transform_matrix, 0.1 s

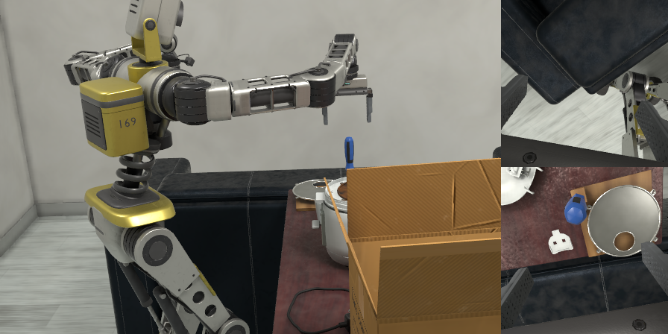R 560 -153 250, 0 0 -100, -81 58 0, 110. L 288 391 241, 0 0 -100, 0 -100 0, 110. Base. Camera -701 -1684 817, 49 81 -33, 84 -54 -7
right matrix: -0.581 -0.814 0.003 0.560 -0.814 0.581 -0.002 -0.153 0.000 -0.004 -1.000 0.250; gripper: 0.110
left matrix: 1.000 0.001 -0.001 0.288 0.001 -1.000 -0.001 0.391 -0.001 0.001 -1.000 0.241; gripper: 0.110
base: 0.000 0.000 0.000

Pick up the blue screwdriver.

right matrix: -0.579 -0.815 0.005 0.560 -0.815 0.579 -0.001 -0.154 -0.002 -0.005 -1.000 0.250
left matrix: 1.000 0.001 0.000 0.288 0.001 -1.000 0.000 0.391 0.000 0.000 -1.000 0.241
